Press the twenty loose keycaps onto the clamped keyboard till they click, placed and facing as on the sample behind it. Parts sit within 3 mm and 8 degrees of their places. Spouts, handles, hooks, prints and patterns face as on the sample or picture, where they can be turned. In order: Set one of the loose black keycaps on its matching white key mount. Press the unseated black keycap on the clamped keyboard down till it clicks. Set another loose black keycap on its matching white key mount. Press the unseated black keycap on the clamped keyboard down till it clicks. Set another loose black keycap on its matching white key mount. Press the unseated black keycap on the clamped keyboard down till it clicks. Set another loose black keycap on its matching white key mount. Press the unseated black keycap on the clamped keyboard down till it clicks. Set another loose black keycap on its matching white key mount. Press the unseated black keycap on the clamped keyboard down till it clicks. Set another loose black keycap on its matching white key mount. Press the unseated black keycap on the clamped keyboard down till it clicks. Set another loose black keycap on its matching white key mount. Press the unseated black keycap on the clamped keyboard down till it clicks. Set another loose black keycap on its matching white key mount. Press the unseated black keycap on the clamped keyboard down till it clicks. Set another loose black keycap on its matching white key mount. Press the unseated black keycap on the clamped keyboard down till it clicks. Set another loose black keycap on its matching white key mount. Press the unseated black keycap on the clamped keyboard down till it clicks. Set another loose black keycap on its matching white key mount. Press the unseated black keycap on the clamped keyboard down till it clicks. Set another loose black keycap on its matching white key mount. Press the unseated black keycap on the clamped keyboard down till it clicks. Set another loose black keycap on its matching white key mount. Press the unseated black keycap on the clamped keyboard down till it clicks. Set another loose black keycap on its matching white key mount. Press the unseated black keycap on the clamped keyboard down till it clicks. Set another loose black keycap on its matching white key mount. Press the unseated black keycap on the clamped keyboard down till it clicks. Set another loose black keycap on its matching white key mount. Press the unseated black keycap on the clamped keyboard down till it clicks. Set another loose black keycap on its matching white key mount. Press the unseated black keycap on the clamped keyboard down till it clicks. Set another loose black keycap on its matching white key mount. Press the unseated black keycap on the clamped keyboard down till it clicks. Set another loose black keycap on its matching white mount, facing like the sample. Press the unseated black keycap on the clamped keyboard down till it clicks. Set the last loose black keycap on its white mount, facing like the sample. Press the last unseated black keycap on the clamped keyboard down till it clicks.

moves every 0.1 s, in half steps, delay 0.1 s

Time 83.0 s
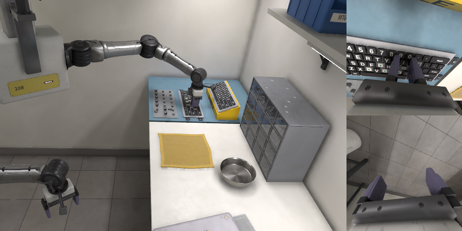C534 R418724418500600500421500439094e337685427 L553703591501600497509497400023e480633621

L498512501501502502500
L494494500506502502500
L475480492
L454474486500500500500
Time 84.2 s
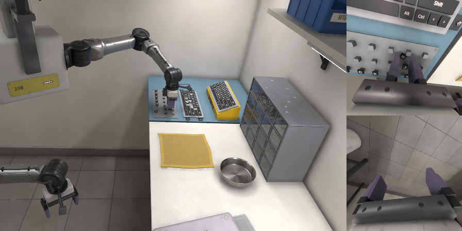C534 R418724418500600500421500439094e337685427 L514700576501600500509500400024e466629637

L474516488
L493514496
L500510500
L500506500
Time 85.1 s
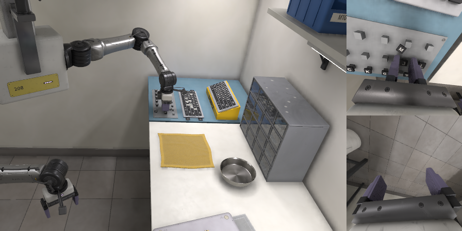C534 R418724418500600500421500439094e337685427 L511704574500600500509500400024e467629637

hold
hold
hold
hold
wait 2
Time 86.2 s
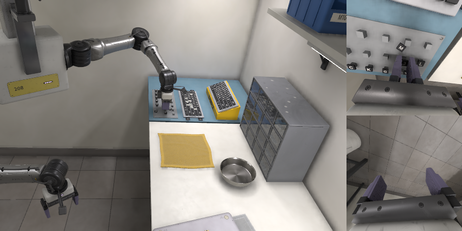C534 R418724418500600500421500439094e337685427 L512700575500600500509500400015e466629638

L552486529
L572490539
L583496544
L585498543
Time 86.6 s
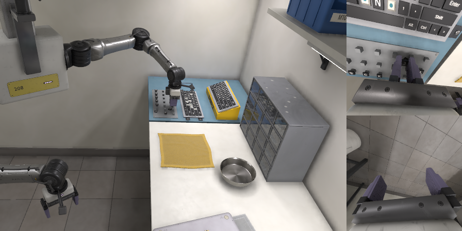C534 R418724418500600500421500439094e337685427 L528699583499600500509500400016e468629635

L585500543
L585504545
L574508539
L556516530
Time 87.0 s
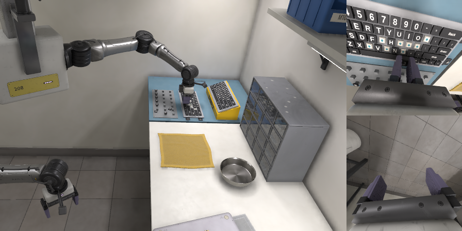C534 R418724418500600500421500439094e337685427 L545700592500600500509500400015e474631629

L535520517
L515520507
L502514501
L500508500
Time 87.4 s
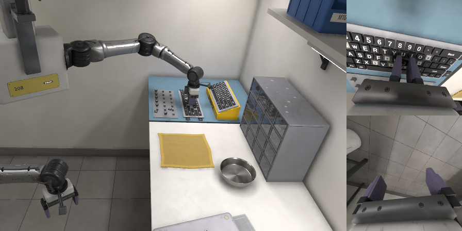C534 R418724418500600500421500439094e337685427 L548703594500600500509500400015e477632626

L500504500
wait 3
L498502499500500500510
L498502499500500500509
hold
hold
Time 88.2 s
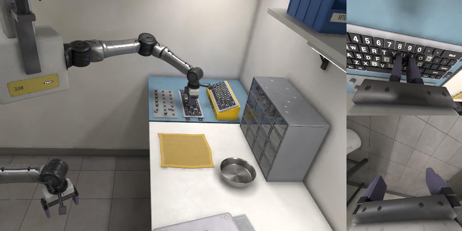C534 R418724418500600500421500439094e337685427 L548703594500600500509500400015e477632626

hold
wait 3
L500502500
hold
L500498494496500499500
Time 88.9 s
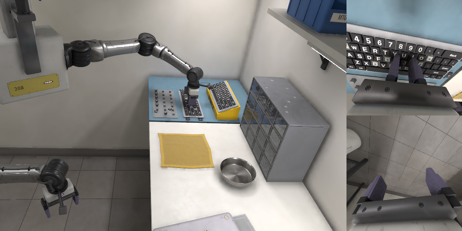C534 R418724418500600500421500439094e337685427 L548703594500600500509500400024e477632626

L502490488492500500500
L501488482492500500500
L503496476
L502506480498500499500
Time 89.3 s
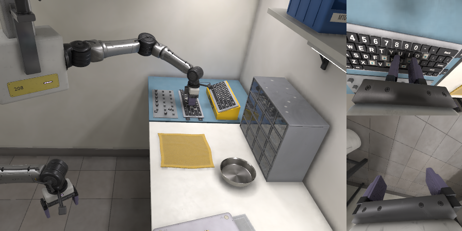C534 R418724418500600500421500439094e337685427 L548702590500600496509496400024e477632625

L501512490
L501518498
L500528500
L498534499
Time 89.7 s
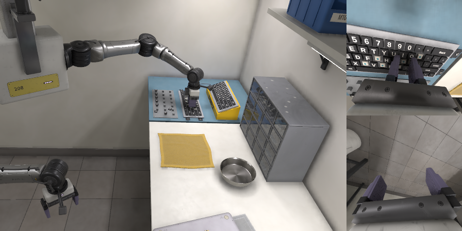C534 R418724418500600500421500439094e337685427 L549703589500600495509495401024e478632624

L498534499
hold
hold
L499512502503500499500
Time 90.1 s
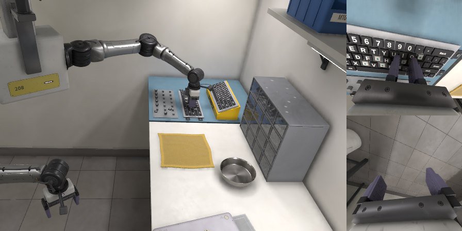C534 R418724419500600500421500439094e337685427 L549703589500600496509497400024e478632624

L496494501507500498500
L478480489504502499500
L460474473
L441482459
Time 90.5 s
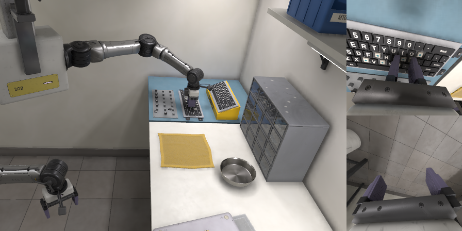C534 R418724418500600500421500439094e337685427 L545701587500600500508500400024e476632626

Re500498500 L424492447e477496528
L416498441
L414500440
L415502442
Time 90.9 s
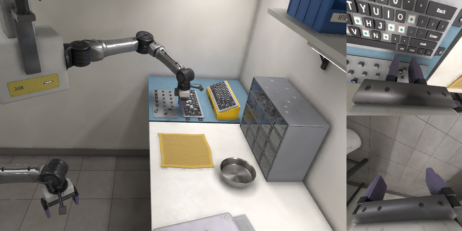C534 R418724418500600500421500439094e337684427 L529699576500600500508500400024e472631631

L421504444
L436512455
L456516467
L478516483
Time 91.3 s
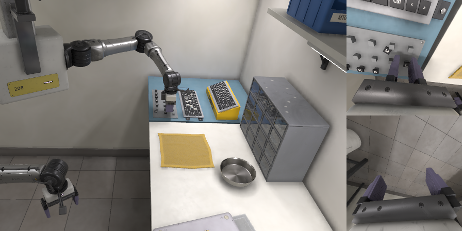C534 R418724418500600500421500439094e337684427 L512701564500600500508500400024e472630631

L493514496
L500510500
hold
L500502500
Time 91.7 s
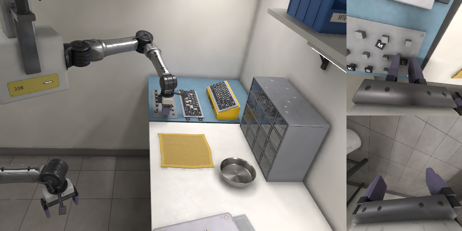C534 R418724418500600500421500439094e337684427 L512703564500600500508500400024e473631631

hold
hold
hold
L500500500500500500476
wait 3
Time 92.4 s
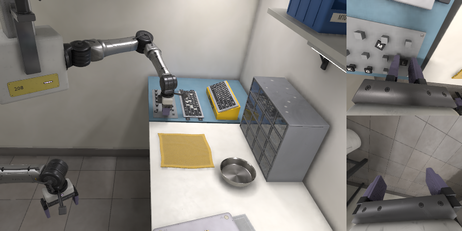C534 R418724418500600500421500439094e337684427 L512703564500600500508500400019e473631631

hold
hold
L500496500
L500486500
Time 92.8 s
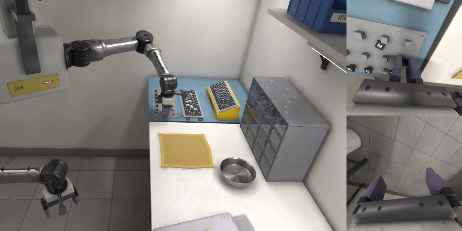C534 R418724418500600500421500439094e337684427 L512703564500600500508500400015e473631631

L511480505
L530480518
L554486529
L572492539
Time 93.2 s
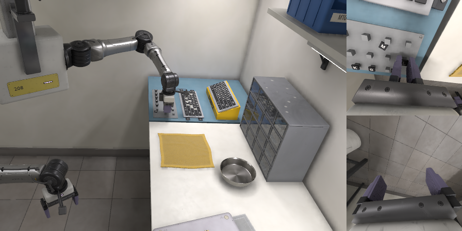C534 R418724418500600500421500439094e337684427 L516699566500600500508500400015e472630631

L583496544
L584498547
L586500547
L586504547
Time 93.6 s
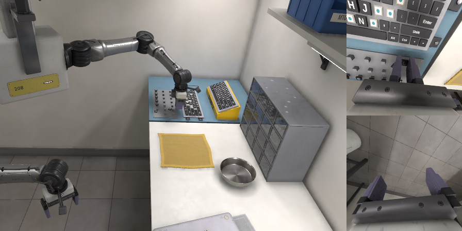C534 R418724418500600500421500439094e337685427 L536699577499600500508500400015e475631627

L573508541
L555516532
L532520518
L513520506
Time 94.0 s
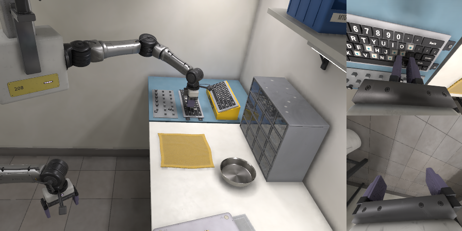C534 R418724418500600500421500439094e337685427 L548701584499600500508500400015e479633622

L502514501
L500508500
L500504500
hold
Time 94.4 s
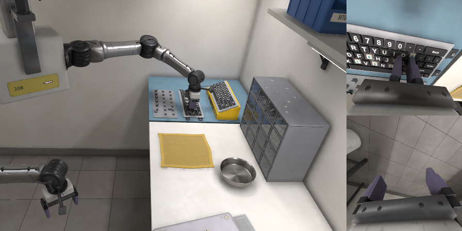C534 R418724418500600500421500439094e337684427 L549703584500600500508500400015e480633621

hold
L501502498500500500510
L501502498500500500509
hold
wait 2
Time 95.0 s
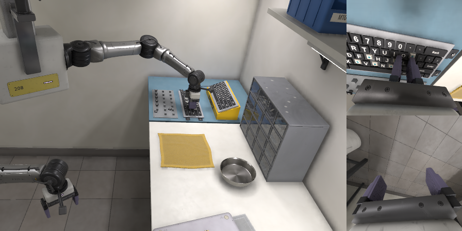C534 R418724419500600500421500439094e337685427 L549703585500600500508500400024e480633621

L499502497
L498500499
L498494506506500500500
L498488514510498501500
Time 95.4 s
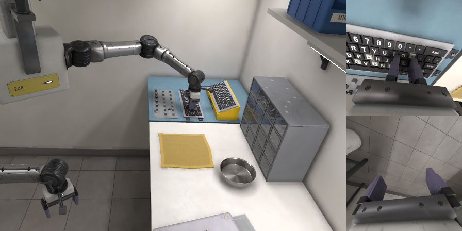C534 R418724418500600500421500439094e337685427 L549703585500600502508502400024e480633621

L498490520
L499500523502500501500
L499510516
L498516506
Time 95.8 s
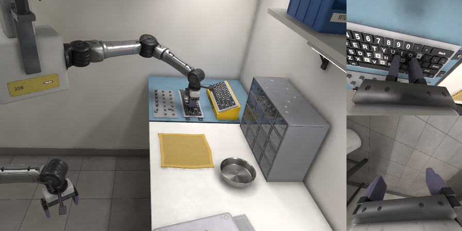C534 R418724418500600500421500439094e337684427 L548703589499600505509505401024e479633622

L500522500
L500534500
L498534499
hold
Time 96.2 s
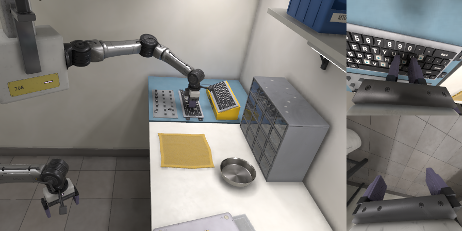C534 R418724419500600500421500439094e337684427 L549703589500600502509502400023e479633623

hold
hold
L498512499502500501500
L494494498498500499500
L470482495498500499500
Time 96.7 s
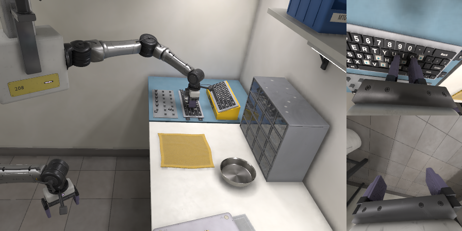C534 R418724418500600500421500439094e337685427 L548703589500600501509501400024e478633624

L444474493
L418482494500500500500
L398492492
L388498489
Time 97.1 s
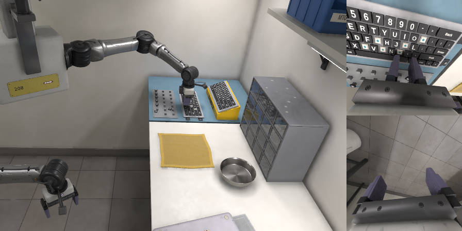C534 R418724418500600500421500439094e337684427 L532699587500600500509500400024e470628634

L386500488e447480551
L388502489
L392504490
L413510492
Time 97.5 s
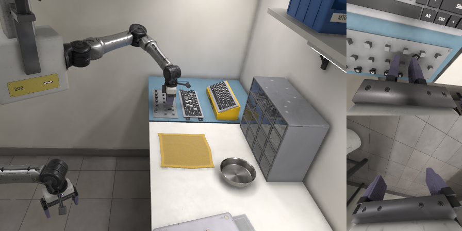C534 R418724418500600500421500439094e337685427 L510699585500600500509500400024e459623643

L437516493
L466516496
L490514499
L500510500
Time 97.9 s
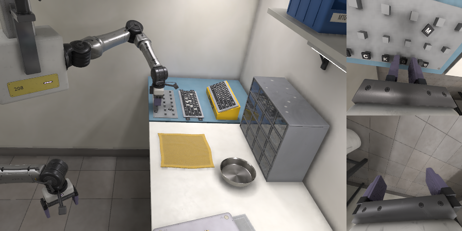C534 R418724418500600500421500439094e337685427 L499702584500600500509500400024e457622645

L502506501
hold
hold
hold
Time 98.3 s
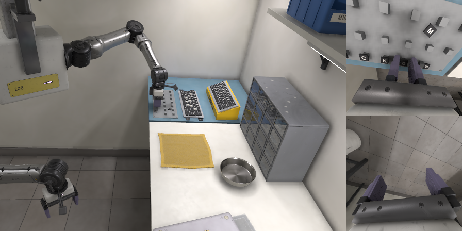C534 R418724418500600500421500439094e337685427 L499704584500600500509500400024e457622645

L500500500500500500476
hold
hold
hold
hold
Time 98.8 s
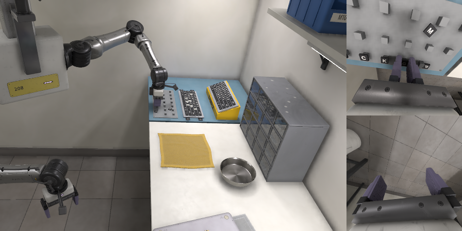C534 R418724418500600500421500439094e337685427 L499704584500600500509500400015e457622645

hold
L500494500
L500484500
L511480504
L529482513e500506500
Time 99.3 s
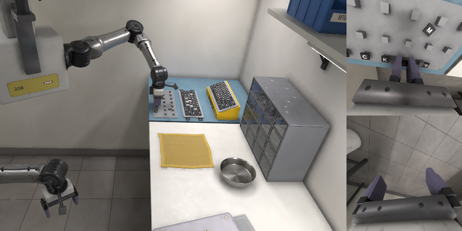C534 R418724418500600500421500439094e337685427 L500701584500600500509500400015e457621645

L554486521e504510499
L575492529e516508488
L587496535e522508484
L589498536e527514479
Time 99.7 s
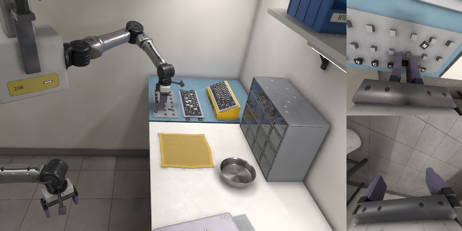C534 R418724418500600500421500439094e337685427 L515699590499600500509500400015e460624643

L587498535e530512476
L587500535e531516474
L589502536
L589504536
